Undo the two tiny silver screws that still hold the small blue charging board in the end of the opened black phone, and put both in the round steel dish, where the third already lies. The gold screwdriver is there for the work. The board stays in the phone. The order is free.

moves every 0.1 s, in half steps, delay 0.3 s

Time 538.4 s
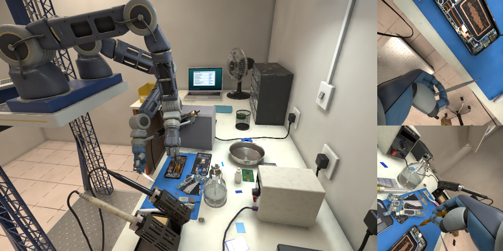C527 R479609391499598481491481402000t520536602i520549606m504540603r491532550e461490414 L438627393496531405504405468000t515469590i517458592m505463557r492465551e464543492

R499500496498508500500
hold
hold
R498500498500494500500
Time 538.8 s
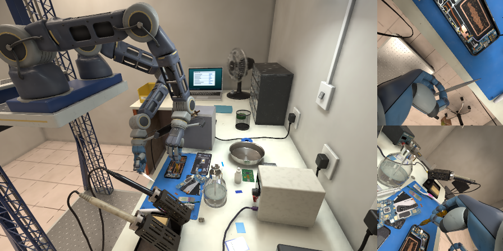C527 R479609391493598482464481409000t520536602i520549606m504540603r491532550e462494408 L438627393496531405504405468000t515469590i517458592m505463557r492465551e464543492

R498500498500486500500
R498500498500478500500
R497500496498472500500
R497500496498462498500
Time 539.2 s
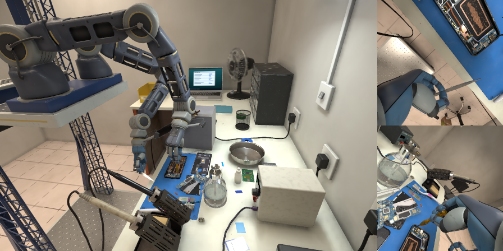C527 R479609391493598483466481408000t520536602i520549606m504540603r491532550e462493409 L438627393496531405503405468000t515469590i517458592m505463557r492465551e464543492

R496500499500450498500
R495500497500434498500
R495500497498420498500e489488552
R493500497498416500500
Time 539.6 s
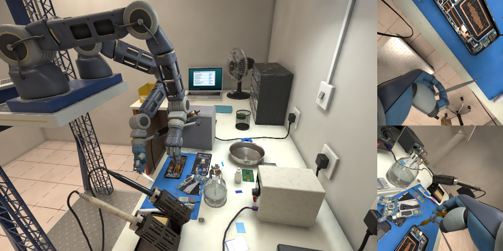C527 R479609391498598481488481402000t520536602i520549606m504540603r491532550e461490414 L438627393496531405504405468000t515469590i517458592m505463557r492465551e464543492

R493500497500418500500
R493500497500420500500
R493500497500420500500
R495500497500416500500
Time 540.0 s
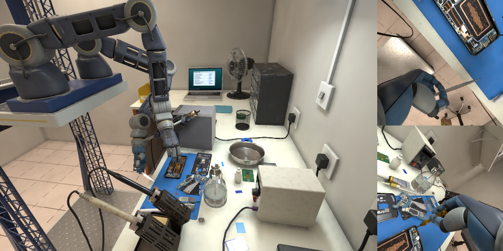C527 R478609390507598482536480409000t520536602i520549606m504540603r491532550e459488422 L438627393496531405504405468000t515469590i517458592m505463557r492465551e464543492

R495500497500412500500
R495500497502412500500
R495500497502412500500
R495502497502412500500
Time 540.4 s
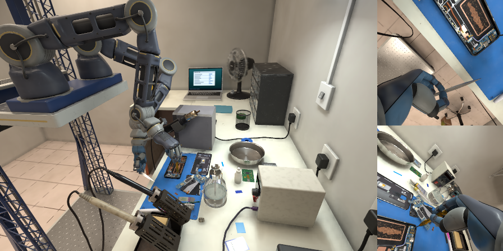C527 R478609390517598490585480452000t520536602i520549606m504540603r491532550e460491417 L438627393496531405504405468000t515469590i517458592m505463557r492465551e464543492

R495500495502410500500e506524459
R497500494502410500500
R497500494500412500500
R497500494500412500500e502532488
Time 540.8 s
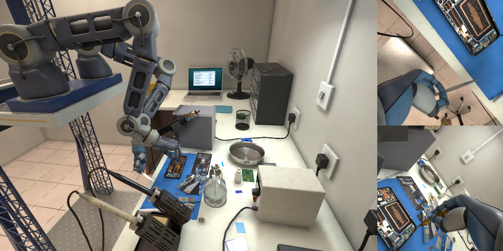C527 R478609390520598500598480505000t520536602i520549606m504540603r491532550e462494409 L438627393496531405504405468000t515469590i517458592m505463557r492465551e464543492

R497500496500412502500
R500500498500410502500
R499500496500410502500e500538500
R499500496500412502500
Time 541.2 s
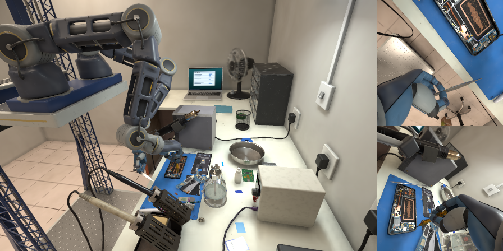C527 R478609389515598513569480569000t520536602i520549606m504540603r491532550e463501404 L438627393496531405503405468000t515469590i517458592m505463557r492465551e464543492

R500500498500412500500
R500500500500412500500e498544512
R500500500498412502500
R500500500498410502500
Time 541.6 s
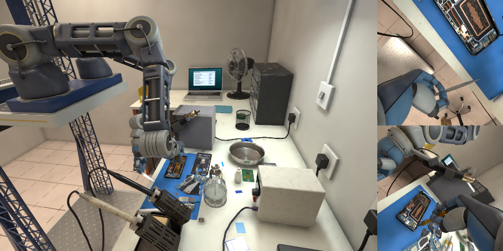C527 R479609389505598519521480596000t520536602i520549606m504540603r491532550e463506404 L438627393496531405503405468000t515469590i517458592m505463557r492465551e464543492

R500500500498410500500
R500500502498412500500
R501500504498412500500e490538544
R498500502498418500500
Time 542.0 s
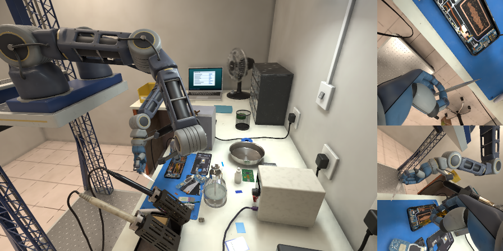C527 R480609389491598517451480585000t520536602i520549606m504540603r491532550e462516409 L438627393496531405504405468000t515469590i517458592m505463557r492465551e464543492

R498500502498430502500
R498500500498444500500
R498500498498458500500
R496500499498464500500
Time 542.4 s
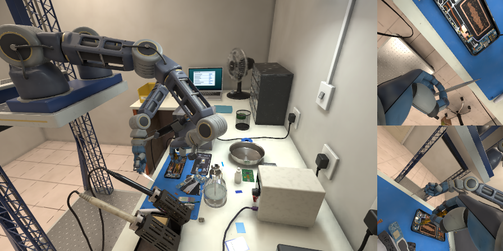C527 R480609389483598509411481542000t520536602i520549606m504540603r491532550e460522418 L438627393496531405503405468000t515469590i517458592m505463557r492465551e464543492

R496498501498464500500
R496496501498464500500
R496494501498464502500
R498494498498466500500
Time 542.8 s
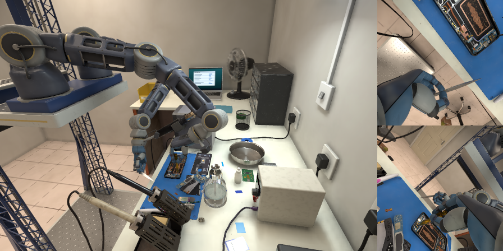C527 R480609390482598503403481512000t520536602i520549606m504540603r491532550e458523425 L438627393496531405504405468000t515469590i517458592m505463557r492465551e464543492

R498494498500470500500
R498494500500474500500
R498494502498478500500
R498494500498486500500
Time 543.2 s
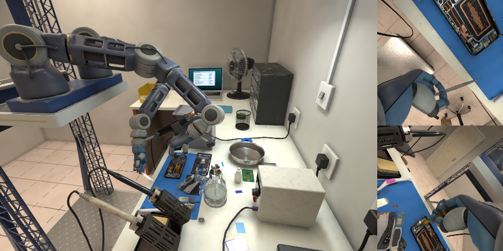C527 R480609390481598498403481487000t520536602i520549606m504540603r491532550e456523432 L438627393496531405504405468000t515469590i517458592m505463557r492465551e464543492

R498496500500494500500
hold
hold
R499492496500538500500
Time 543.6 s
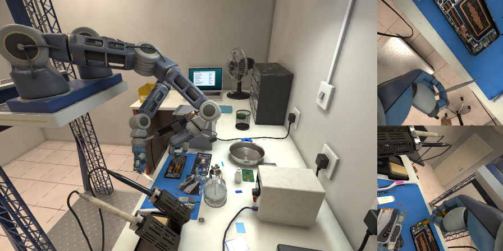C527 R480608390481598495405481475000t520536602i520549606m504540603r491532550e454523436 L438627393496531405503405468000t515469590i517458592m505463557r492465551e464543492

R499488492500576502500
R499490490500600502500
R497492492500610502500
R495490493502616500500
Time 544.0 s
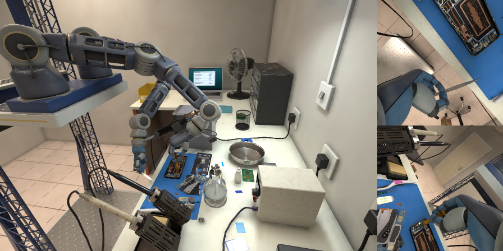C527 R480607390481598497403481484000t520536602i520549606m504540603r491532550e455522433 L438627393496531405503405468000t515469590i517458592m505463557r492465551e464543492

R493492493502616500500e510464444
R493494495502616500500
R492494497500616500500
R490494499500616500500
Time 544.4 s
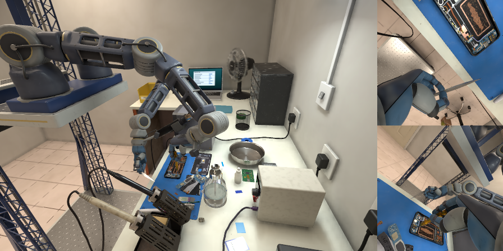C527 R480606388484598512421480558000t520536602i520549606m504540603r491532550e461518414 L438627393496531405504405468000t515469590i517458592m505463557r492465551e464543492

R490494499500616500500e504450483
R490494501500614500500e501452490
R492494503500606498500e497452496
R494496501500566498500e498470500
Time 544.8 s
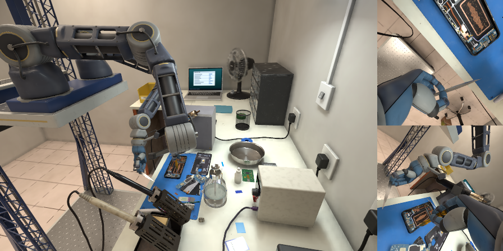C527 R479605388501598520505480598000t520536602i520549606m504540603r491532550e463504405 L438627393496531405504405468000t515469590i517458592m505463557r492465551e464543492

R494498499500524500500
R498494500
hold
hold
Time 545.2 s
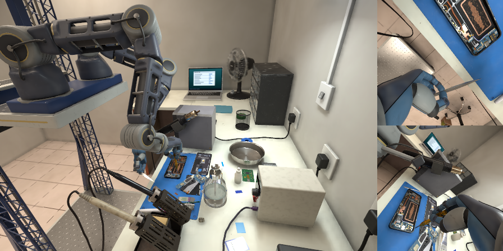C527 R478604388513598516561479576000t520536602i520549606m504540603r491532550e462498405 L439627393496531405503405468000t515469590i517458592m505463557r492465551e464544492

hold
R500498500
R500498502
hold
hold
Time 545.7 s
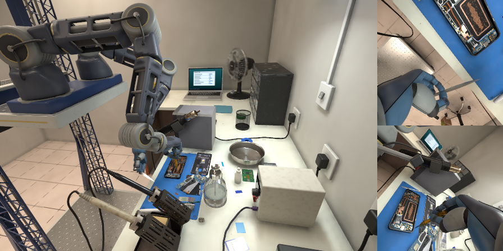C527 R478604388513598516561479576000t520536602i520549606m504540603r491532550e462498405 L438627393496531405503405468000t515469590i517458592m505463557r492465551e464544492

hold
R500498498500506500500
R500498498500512500500
R498496498500514500500
R498496498500516500500
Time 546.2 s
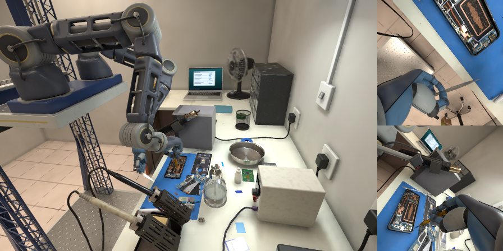C527 R478604388513598516561479576000t520536602i520549606m504540603r491532550e462498405 L438627393496531405504405468000t515469590i517458592m505463557r492465551e464544492

R500494498500520500500
R500494498500524500500
R500494498500526500500
R500494498500528500500
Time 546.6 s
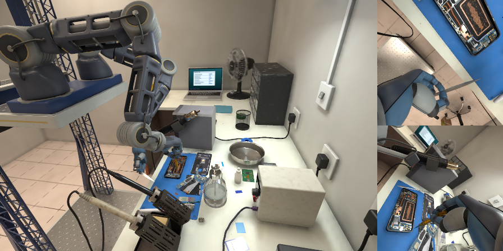C527 R478604388515598515569479570000t520536602i520549606m504540603r491532550e462496405 L438627393496531405504405468000t515469590i517458592m505463557r492465551e464544492

R500492498500530500500e499488506
R499492496500530500500e499488510
R499490496500532498500e498488512
R499490496500534498500e497484510
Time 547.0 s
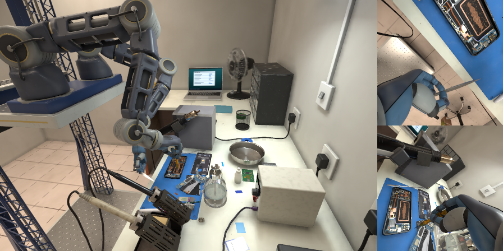C527 R479603387517598512581480555000t520536602i520549606m504540603r491532550e462493405 L438627393496531405503405468000t515469590i517458592m505463557r492465551e464544492

R499488496500536500500
R501488496500538500500
R501488494500540500500
R501486494500540500500
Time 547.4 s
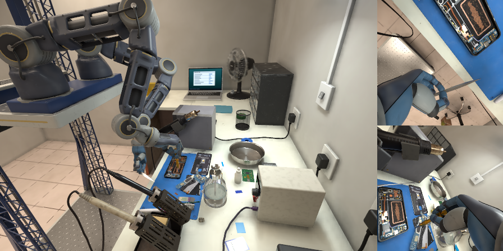C527 R479601386520598507592479534000t520536602i520549606m504540603r491532550e461490407 L438627393496531405504405468000t515469590i517458592m505463557r492465551e464544492

R501482494500542500500
R501480490500542500500e492474527
R500478488498542500500e490472528
R502478488498544500500e489468522 L498496500
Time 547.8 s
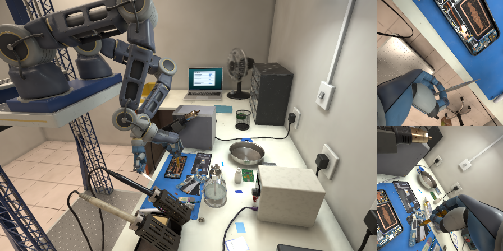C527 R480599385521598501598479505000t520536602i520549606m504540603r491532550e460485409 L438627393496531405504405468000t515469590i517458592m505463557r492465551e464543492

R499474482502544502500e486462518 L500488500
R497472476505544507500e484458512 L502476502504504497500
R489474469508542515500e481448495 L511466505509512493500
R480476460511538521500e482444470 L519460507515518490500
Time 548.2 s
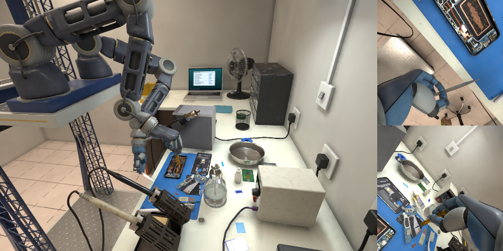C527 R480595382520598494594479474000t520536602i520549606m504540603r491532550e458479414 L438626393496531405503405468000t515469590i517458592m505463557r492465551e464543492

R473480453516532526500e480444448 L523462509518524485500
R471482454520526527500e478448434 L526466510522528483500
R467488456522524529500e477456426 L528472510525532480500
R468494460525522531500e479466424 L532474510527536478500
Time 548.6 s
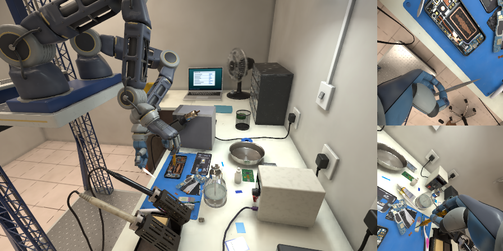C527 R477589374506600497581494442000t520536602i520549606m504540603r491532550e453465409 L441619395488539409494408461000t515469590i517458592m505463557r492465551e472526484

R469502470525522533500e483480428 L534474511529538478500
R469510478523522531500 L536476511531540475500
R470516486522522529500 L536478511533542475500
R471520492524520529500 L538478511535542475500
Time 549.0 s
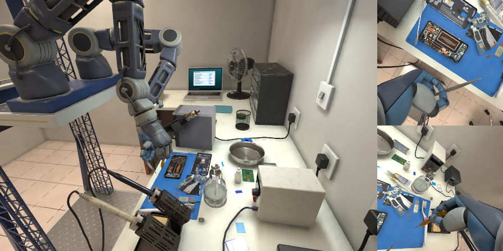C527 R471587366487598513570518431000t520536602i520549606m504540603r491532550e450459397 L447615397476556420473418450000t515469590i517458592m505463557r492465551e476508469

R473524498524520529500 L540478508534544473500
R474528502522520529500 L538480509534544471500t501497499i500504498e438446390
R475530506520520527500 L538482509536544471500m500500499e437464402
R475530510520520527500 L540484508536544473500t501496498i500504497r500500499
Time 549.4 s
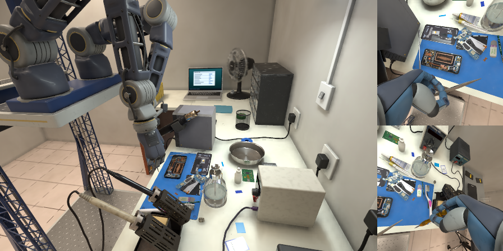C527 R464591364469589533551545427000t520536602i520549606m504540603r491532550e448459383 L455611400467577446443438446000t515469590i517458592m505463557r492465551e470485442

R475532512520518525500 L539488506534544473500i501505497m500499498r500500498
R476534514520518523500 L537492505532542473500
R476534516517518522500 L533494503533540475500m500499498
R476534516517516522500 L533498501531538475500i501504497
